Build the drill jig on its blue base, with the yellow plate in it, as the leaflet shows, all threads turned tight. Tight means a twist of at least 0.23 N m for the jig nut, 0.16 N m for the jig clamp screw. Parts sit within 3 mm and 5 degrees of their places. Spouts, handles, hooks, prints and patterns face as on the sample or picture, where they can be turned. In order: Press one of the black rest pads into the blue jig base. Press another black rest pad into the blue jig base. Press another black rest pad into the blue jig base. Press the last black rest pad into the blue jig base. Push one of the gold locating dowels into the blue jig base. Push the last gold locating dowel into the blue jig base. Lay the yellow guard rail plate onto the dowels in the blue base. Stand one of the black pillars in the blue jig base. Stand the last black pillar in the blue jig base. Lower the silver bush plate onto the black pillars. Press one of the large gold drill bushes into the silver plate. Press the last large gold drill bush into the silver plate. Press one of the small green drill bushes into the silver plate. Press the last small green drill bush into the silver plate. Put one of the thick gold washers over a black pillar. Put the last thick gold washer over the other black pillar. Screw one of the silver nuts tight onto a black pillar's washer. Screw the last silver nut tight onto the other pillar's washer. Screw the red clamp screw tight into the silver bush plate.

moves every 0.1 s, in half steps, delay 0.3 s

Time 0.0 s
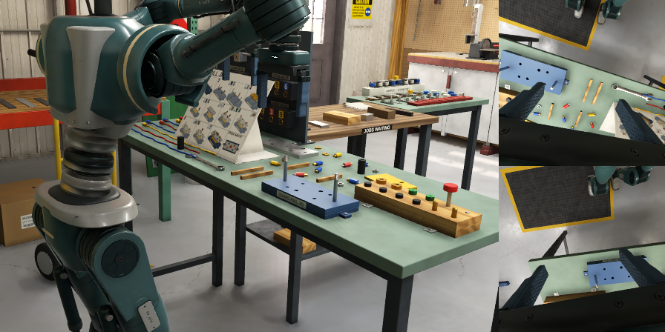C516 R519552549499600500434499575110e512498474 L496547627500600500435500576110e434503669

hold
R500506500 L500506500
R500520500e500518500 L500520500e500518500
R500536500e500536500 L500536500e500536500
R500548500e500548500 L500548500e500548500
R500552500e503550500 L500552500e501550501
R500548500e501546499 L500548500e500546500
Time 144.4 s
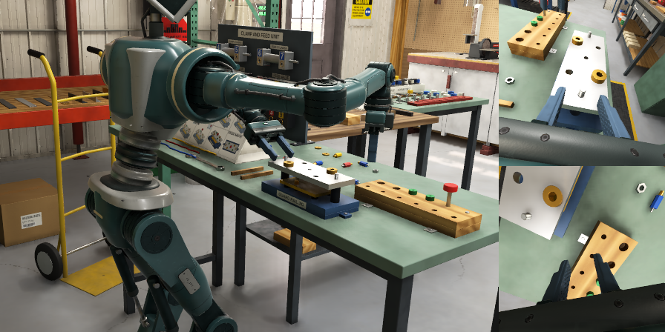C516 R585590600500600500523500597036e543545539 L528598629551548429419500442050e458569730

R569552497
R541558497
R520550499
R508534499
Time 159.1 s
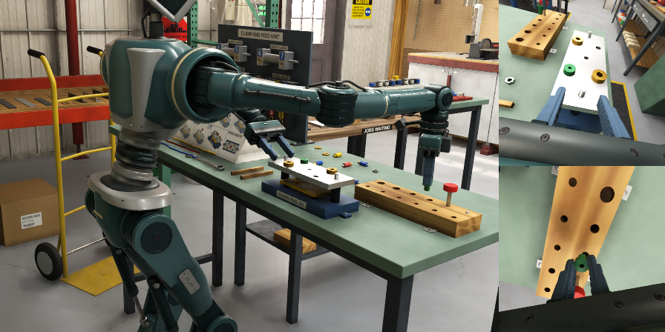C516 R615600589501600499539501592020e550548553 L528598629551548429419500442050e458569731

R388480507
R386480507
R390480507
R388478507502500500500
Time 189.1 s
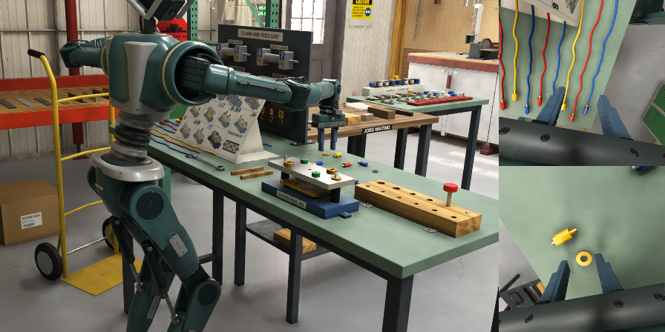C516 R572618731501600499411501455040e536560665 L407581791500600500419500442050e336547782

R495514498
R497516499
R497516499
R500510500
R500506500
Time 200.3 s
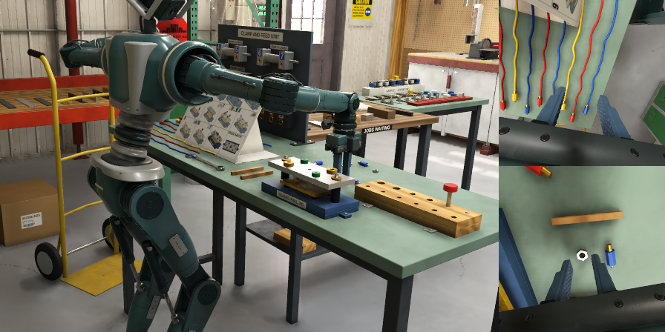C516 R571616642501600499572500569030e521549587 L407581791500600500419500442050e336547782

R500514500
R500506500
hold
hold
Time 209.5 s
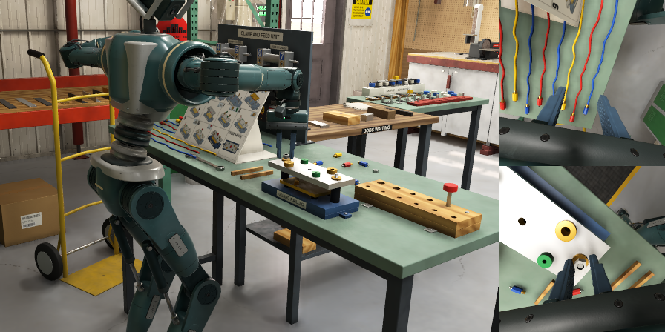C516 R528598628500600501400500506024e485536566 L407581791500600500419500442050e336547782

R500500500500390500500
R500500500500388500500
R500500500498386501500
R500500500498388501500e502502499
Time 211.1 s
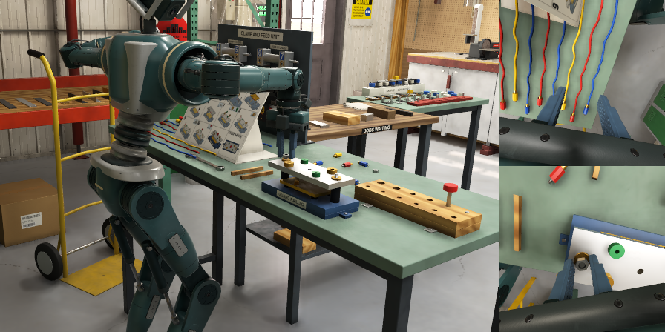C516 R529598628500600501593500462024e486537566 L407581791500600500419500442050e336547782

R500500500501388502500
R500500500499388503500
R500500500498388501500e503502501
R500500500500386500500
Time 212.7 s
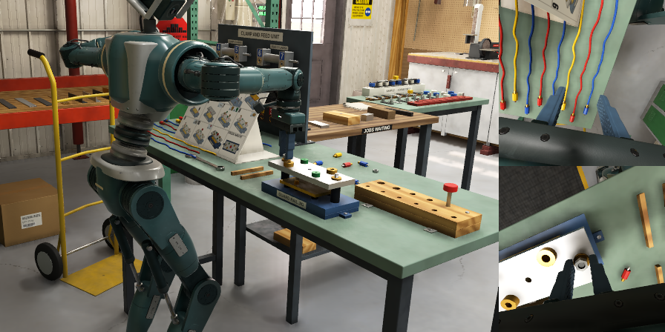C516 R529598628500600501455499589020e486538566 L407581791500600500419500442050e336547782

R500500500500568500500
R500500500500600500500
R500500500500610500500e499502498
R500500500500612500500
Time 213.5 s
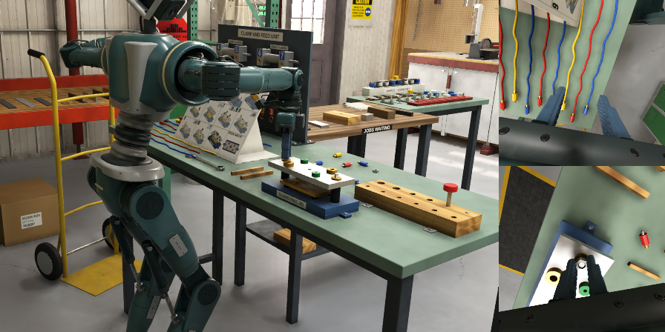C516 R529598628500600500534500594016e486538566 L407581791500600500419500442050e336547782

R500500500499614498500
R500500500500612500500e499504498
R500500500502612499500
R500500500499612498500
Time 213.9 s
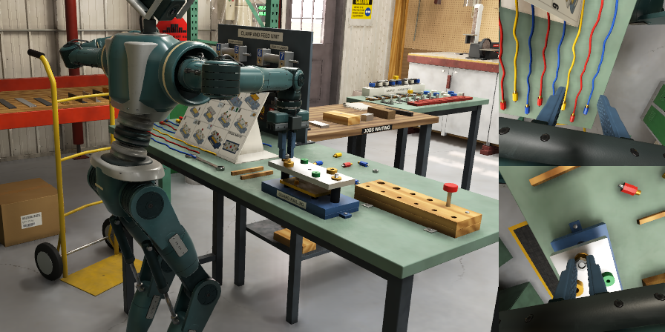C516 R529598628500600501591500541016e486537566 L407581791500600500419500442050e336547782

R500500500499614498500
R500500500500614500500e500500500
R500500500500612500500
R500500500499612498500
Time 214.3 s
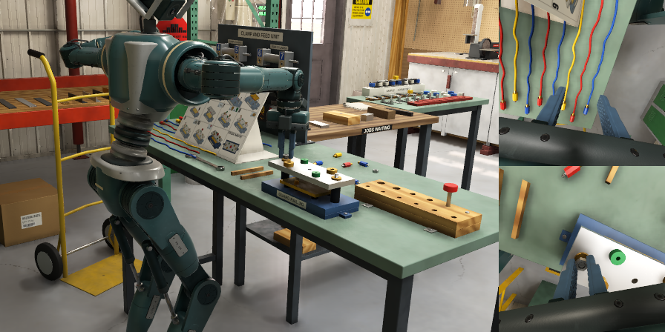C516 R529599628500600500593500462016e486537566 L407581791500600500419500442050e336547782

R500500500499614498500e500498500
R500500500499614498500
R500500500499612498500
R500500500499612498500e499504498
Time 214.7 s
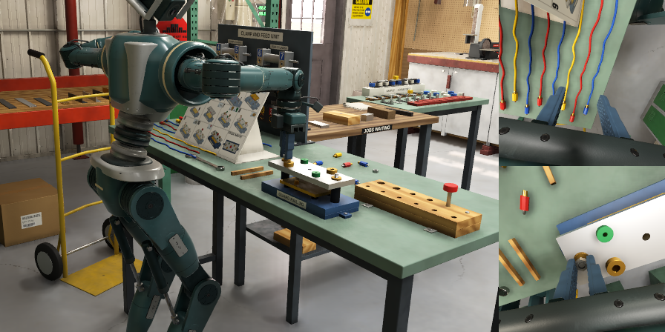C516 R529599628500600500537501407016e486537566 L407581791500600500419500442050e336547782

R500500500499612498500
R500500500500612500500
R500500500502612499500
R500500500499612498500e500498500
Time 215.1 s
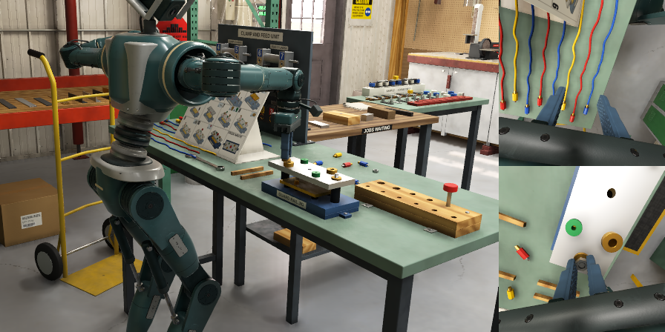C516 R529599628500600500458500409016e486537566 L407581791500600500419500442050e336547782

R500500500499614498500
R500500500500588500500
R500500500500546500500
hold
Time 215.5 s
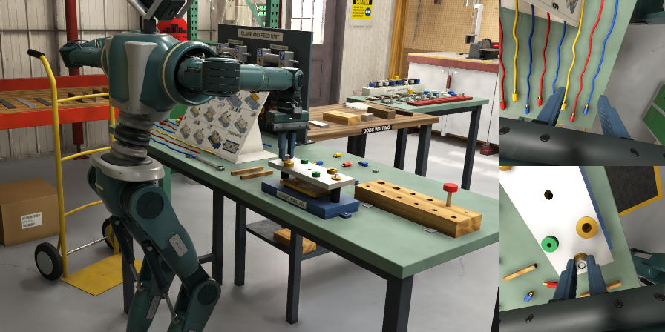C516 R529599628500600500405500467016e486536566 L407581791500600500419500442050e336547782

hold
hold
R500500500500500500510
R500500500500500500508
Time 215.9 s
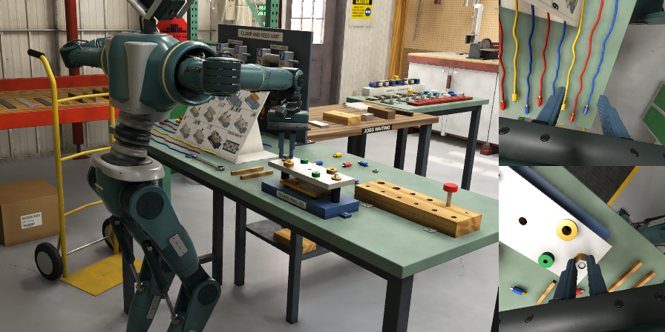C516 R529599628500600500400500507016e486536566 L407581791500600500419500442050e336547782

hold
hold
R500500500500476500500
R500500500500434500500e500506500
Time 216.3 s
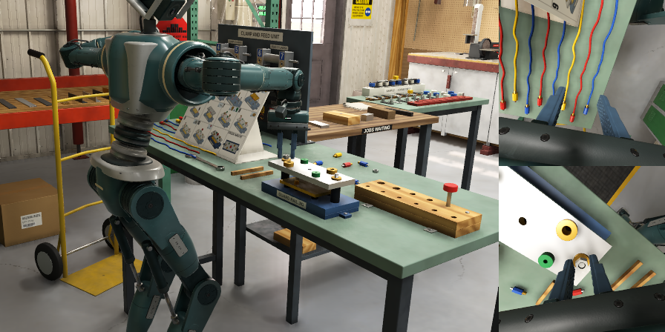C516 R529599628500600500400500507024e486536566 L407581791500600500419500442050e336547782

R500500500500402500500
R500500500500390500500
R500500500500388500500e497504497
R500500500500386500500
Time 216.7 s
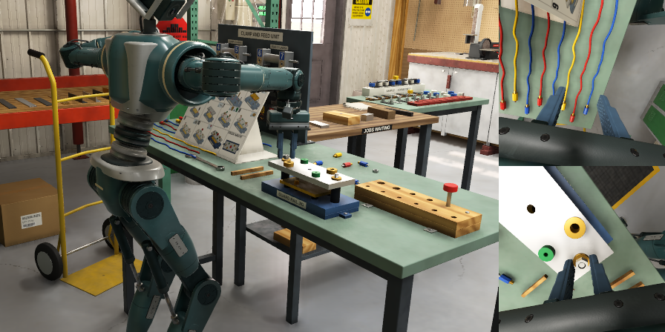C516 R529599628500600500403500477024e486536566 L407581791500600500419500442050e336547782

R500500500500388500500
R500500500498388501500
R500500500500388500500e501504502
R500500500500388500500
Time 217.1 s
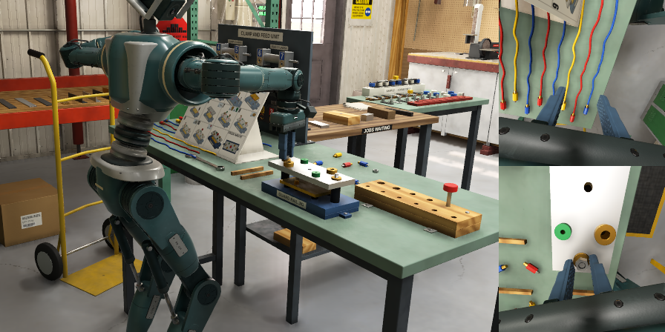C516 R529599628500600501449501414024e486537566 L407581791500600500419500442050e336547782

R500500500500386500500
R500500500498388501500e502506499
R500500500498388501500
R500500500501388502500
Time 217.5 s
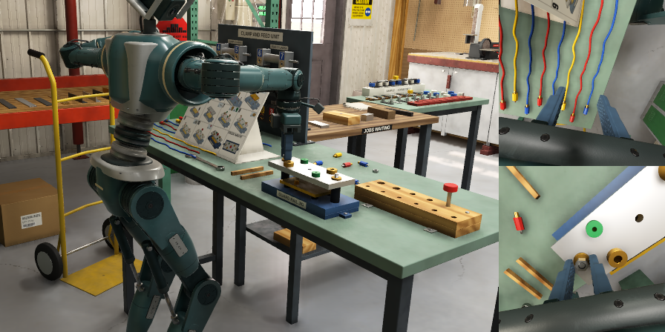C516 R529599628500600501527500404024e486537566 L407581791500600500419500442050e336547782

R500500500501388502500
R500500500500388500500e501504502
R500500500500388500500
R500500500500386500500
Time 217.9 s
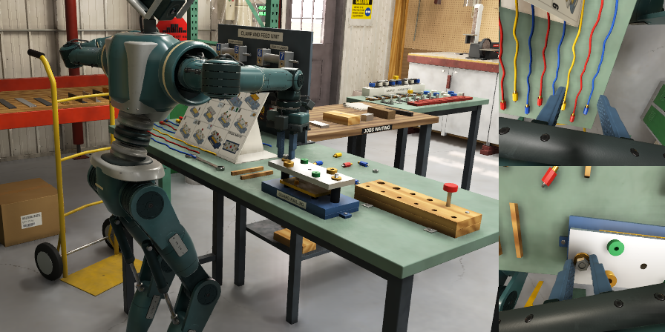C516 R529599628500600501588500453024e486537566 L407581791500600500419500442050e336547782

R500500500500388500500e501500502
R500500500498388501500
R500500500498388501500e502506499
R500500500500388500500
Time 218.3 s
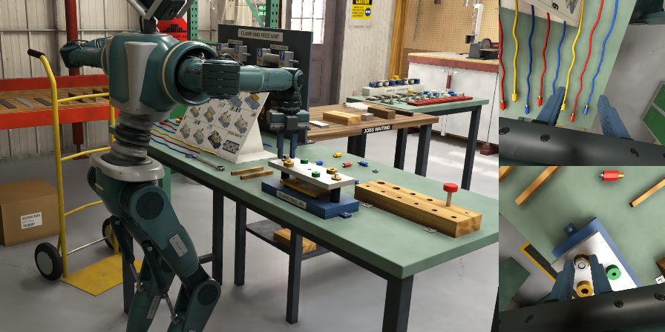C516 R529599628500600501595499531024e486537566 L407581791500600500419500442050e336547782

R500500500501388502500
R500500500500386500500e501502502
R500500500500386500500
R500500500500388500500
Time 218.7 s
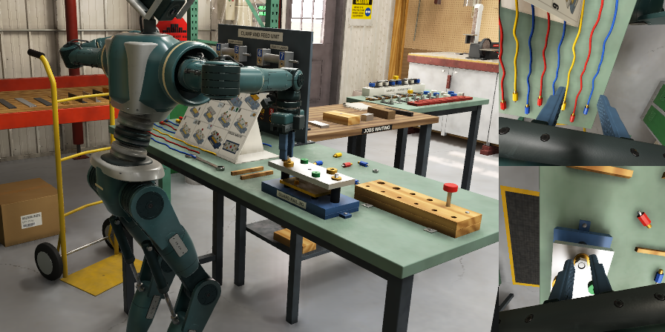C516 R529599628500600501544499590024e486538566 L407581791500600500419500442050e336547782

R500500500498412501500
R500500500498456501500e505506502
R500500500500488500500
hold
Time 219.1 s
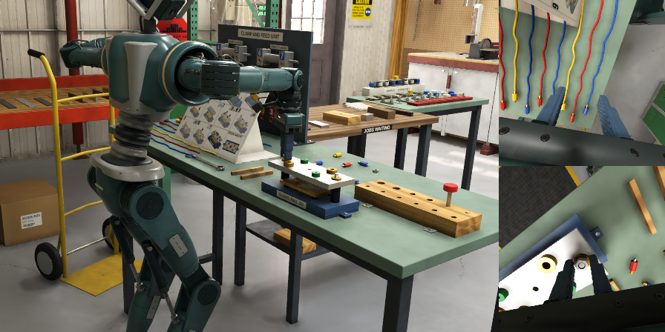C516 R529599628500600501467499594024e486538566 L407581791500600500419500442050e336547782

R500500500500500500476
hold
R500500500
hold
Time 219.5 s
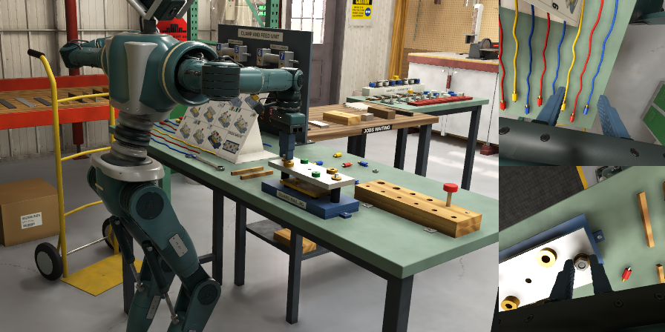C516 R529599628500600501456499590024e486538566 L407581791500600500419500442050e336547782

R500500500500524500500
R500500500500566500500
R500500500500600500500
R500500500500612500500e499500498
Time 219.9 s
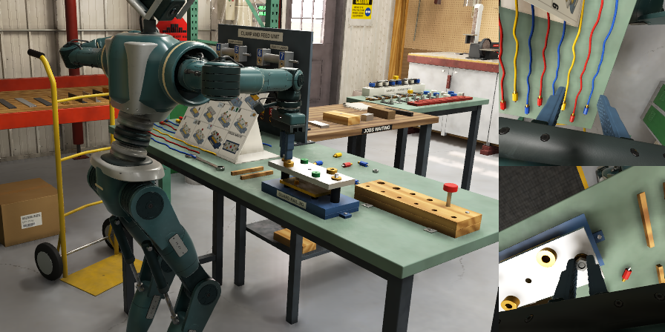C516 R529599628500600500457500590016e486538566 L407581791500600500419500442050e336547782

R500500500502612499500
R500500500502612499500
R500500500500612500500e500500500
R500500500500612500500
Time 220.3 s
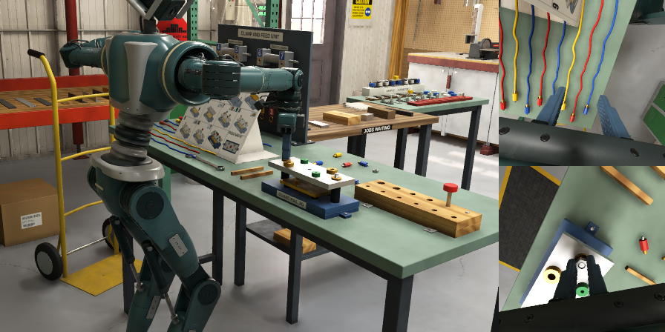C516 R529599628500600500525500597016e486538566 L407581791500600500419500442050e336547782

R500500500499612498500
R500500500499614498500e499504498
R500500500499612498500
R500500500500612500500
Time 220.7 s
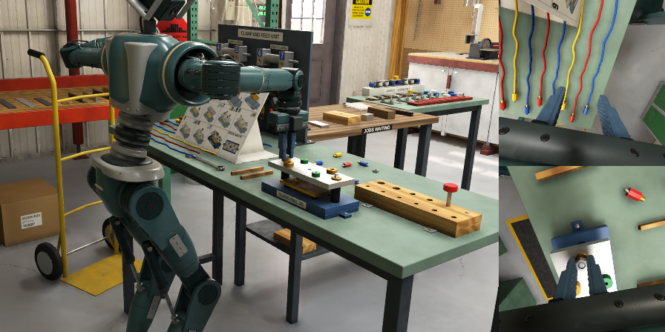C516 R529599628500600501587500549016e486537566 L407581791500600500419500442050e336548782

R500500500501612497500
R500500500501612497500
R500500500500612500500e499504498
R500500500500612500500
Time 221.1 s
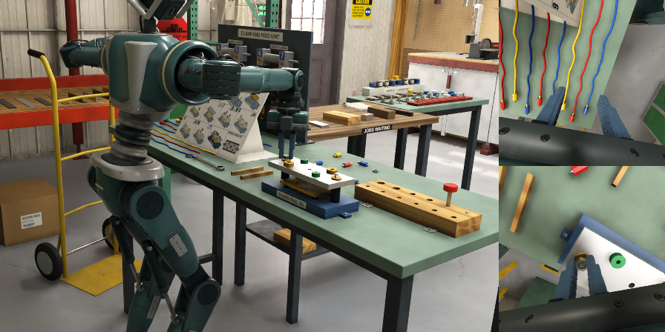C516 R529599628499600500596501471016e486537566 L407581791500600500419500442050e336547782

R500500500500614500500
R500500500500612500500
R500500500499612498500e500500500
R500500500499612498500
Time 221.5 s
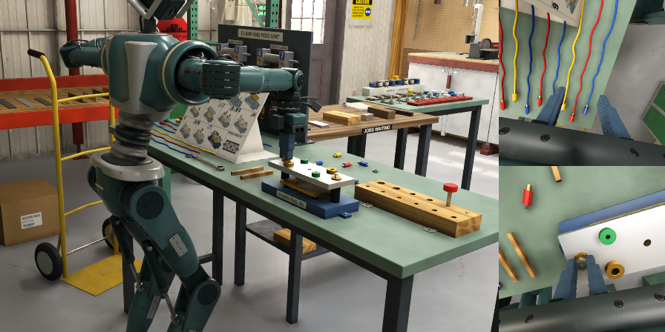C516 R529599628500600501546501411016e486537566 L407581791500600500419500442050e336547782

R500500500500612500500
R500500500500612500500e499502498
R500500500499612498500
R500500500499612498500
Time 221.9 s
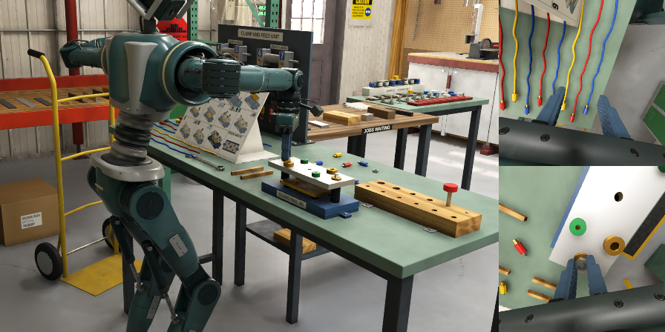C516 R529599628500600500467500406016e486537566 L407581791500600500419500442050e336547782

R500500500499614498500
R500500500502614499500e498502501
R500500500502588499500
R500500500500546500500
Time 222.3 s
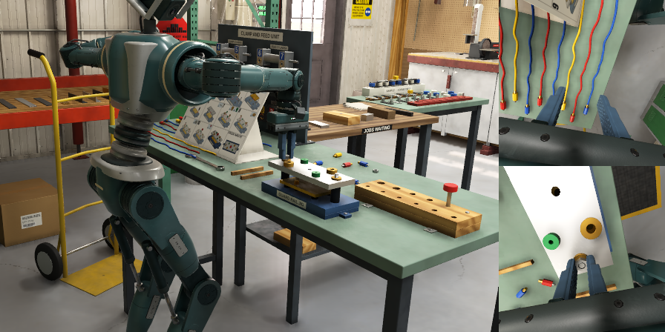C516 R529599628500600500409500458016e486536566 L407581791500600500419500442050e336547782

hold
hold
hold
R500500500500500500510
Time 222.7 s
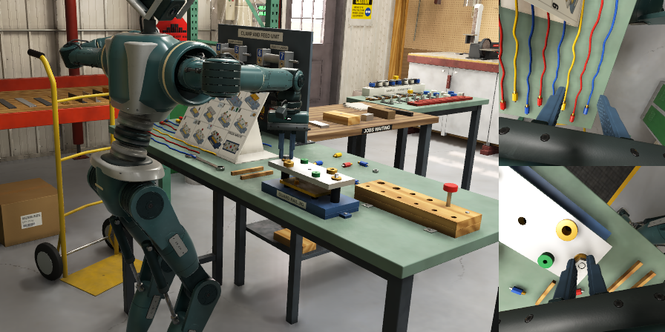C516 R529599628500600501400500508016e486536566 L407581791500600500419500442050e336547782

R500500500500500500508
hold
hold
R500500500500476500500
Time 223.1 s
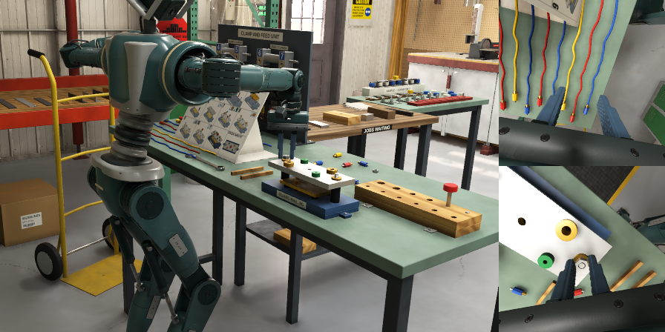C516 R529599628500600501400500508025e486536566 L407581791500600500419500442050e336547782

R500500500500432500500
R500500500500400500500e500504500
R500500500500390500500
R500500500500388500500
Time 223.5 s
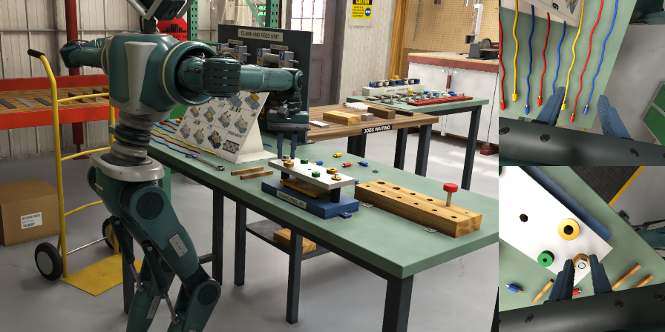C516 R529599628500600501400500495024e486536566 L407581791500600500419500442050e336547782

R500500500500386500500
R500500500500386500500e501502502
R500500500500386500500
R500500500500388500500e500508500
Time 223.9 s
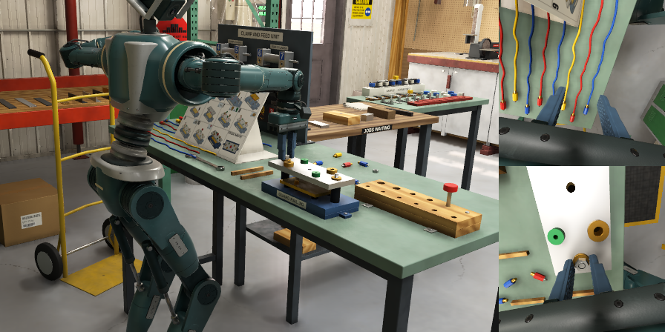C516 R529599628500600501432500426024e486536566 L407581791500600500419500442050e336547782

R500500500500388500500
R500500500500388500500
R500500500498388501500
R500500500498388501500e502504499
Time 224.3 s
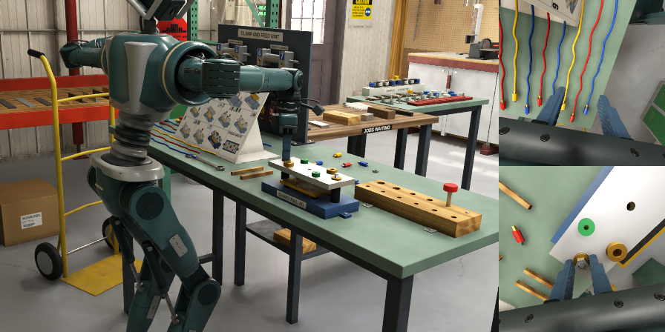C516 R529599628500600501507501400024e486537566 L407581791500600500419500442050e336547782

R500500500500386500500
R500500500500386500500
R500500500500388500500e501502502
R500500500500388500500
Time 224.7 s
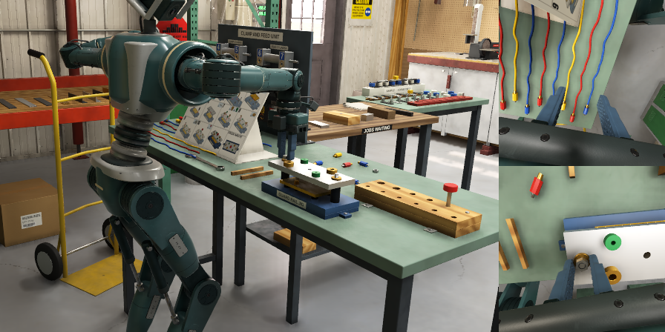C516 R529599628500600500577500436024e486537566 L407581791500600500419500442050e336547782

R500500500501388502500
R500500500498388501500e502504499
R500500500498388501500
R500500500500386500500
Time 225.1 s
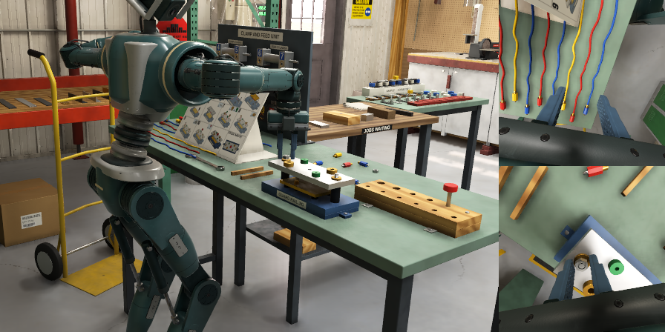C516 R529599628500600501599499511024e486537566 L407581791500600500419500442050e336547782

R500500500501386502500e500502500
R500500500500388500500
R500500500500388500500
R500500500498388501500e502502499
